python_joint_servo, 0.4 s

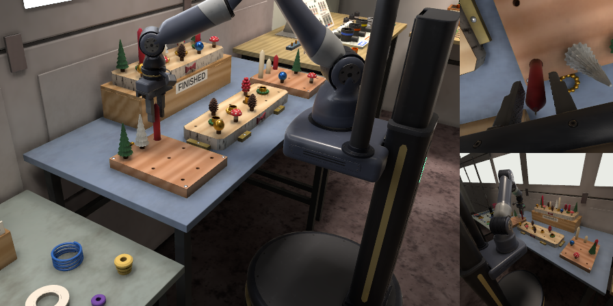R joints -36 51 65 0 64 37, 507 331 110, 0 0 -100, 1 100 0, 35. Torso joints 522. Base. Camera -281 1282 680, 42 -76 -49, -86 -50 4
arm.servo_j([-0.636, 0.896, 1.128, 0.002, 1.119, 0.649])
arm.gripper.move(0.035)
torso.move(0.522)
base.move(0.000, 0.000, 0.000)

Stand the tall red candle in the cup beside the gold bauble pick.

arm.servo_j([-0.637, 0.896, 1.128, 0.002, 1.119, 0.651])
arm.gripper.move(0.000)
